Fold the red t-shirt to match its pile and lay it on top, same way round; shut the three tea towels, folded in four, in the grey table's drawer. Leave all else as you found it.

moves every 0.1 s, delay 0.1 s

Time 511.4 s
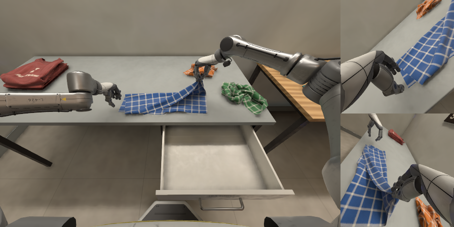C549 R537601405491599505410490543000t517541635i526554636m506554636r488552631e610547318 L421618380501600505482505402040t514478634i525421636m506421635r489421631e355543292 E500549

R504505474t502517495e517498487
R504510474t502517495e516499487
R504513474t502517494
R504516475t502516494
R503517477t502516494
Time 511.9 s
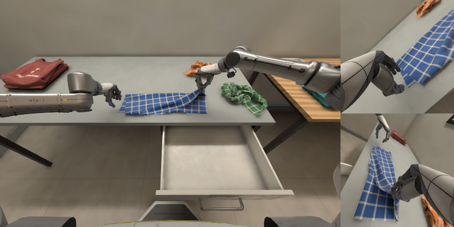C549 R539608392491600505410490543000t517541635i526554636m506554636r488552631e619548311 L421619380501600505482505402040t514478634i525421636m506421635r489421631e355544292 E500549

R503517478t502516495
R504518478t502517495
R504518479t502517494
R504520480t502516494
R504521483t502516494
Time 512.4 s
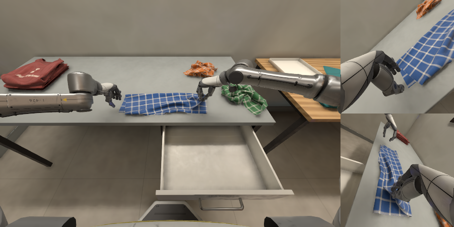C549 R541618381491599505410490543000t517541635i526554636m506554636r488552631e625552305 L421619380501600505482505402040t514478634i525421636m506421635r489421631e355544292 E500549

R503522485499498499500t502517495e503507496
R502523486498496497500t502517495e497505503
R501522489498494495500t502517494
R500519491498493495500t502516494
R500514494498495497500t502516494
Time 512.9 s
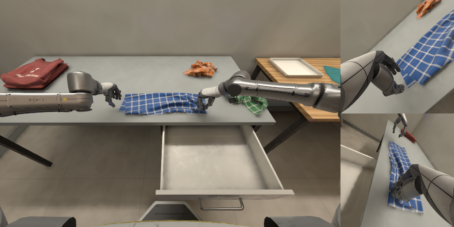C549 R542628375496600502407495537000t517541635i526554636m506554636r488552631e625554304 L421618380501600505482505402040t514478634i525421636m506421635r489421631e355543292 E500549

R501507497499498498500t502516494
R500502498500499499500t502517494
Rt502517494
R500499499t502517494
Rt502517494
Rt502517494 L502499499501501500500
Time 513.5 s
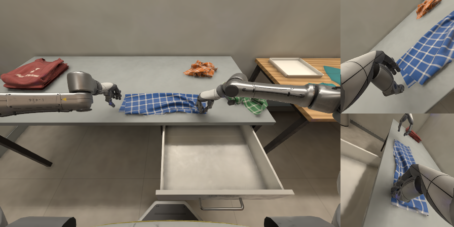C549 R542631374498600500406498534000t517541635i526554636m506554636r488552631e624555305 L421618380501600505482505402040t514478634i525421636m506421635r489421631e355543292 E500549

Rt502517494 L505499498502504499500
Rt502517494 L508499496503508498500
Rt502517494 L511500495504511497500
Rt502517494 L513501495505513497500
Rt502517494 L514501495505513497500e498503499
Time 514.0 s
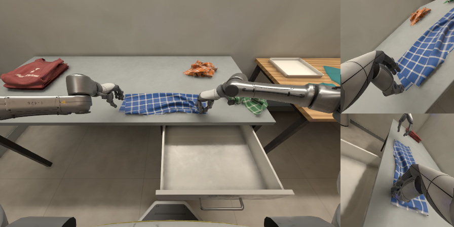C549 R542631374498600500406498534000t517541635i526554636m506554636r488552631e624555305 L426618379505599510468512406040t514478634i525421636m506421635r489421631e354545290 E500549

Rt502517494 L513501495505513496500
Rt502517494 L512501496505514496500
Rt502517494 L510502496505514496500
Rt502517494 L509502496506514496500
Rt502517494 L509503496506514496500
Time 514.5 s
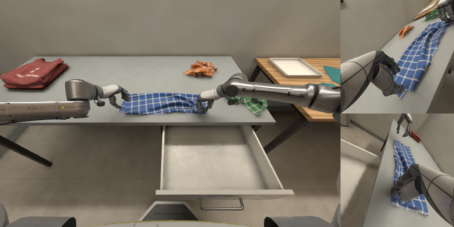C549 R542631374498600500406498534000t517541635i526554636m506554636r488552631e624555305 L432619378514598517448521417040t514478634i525421636m506421635r489420631e353546289 E500549

Rt502517494 L508504497505513496500
Rt502517494 L508504498505513496500
Rt502517494 L507505498505514496500
Rt502517494 L506505498505514497500
Rt502517494 L505505498505514497500
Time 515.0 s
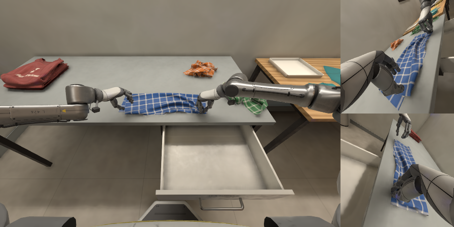C549 R542631374498600500406498534000t517541635i526554636m506554636r488552631e624555305 L436622377525594521431533435040t514478634i525421636m506421635r489420631e353549289 E500549

Rt502517494 L504507498505512497500
Rt502517494 L504512499503508498500
Rt502517494 L503515499501504499500
Rt502517494 L502515499500501499500
Rt502517494 L501512498
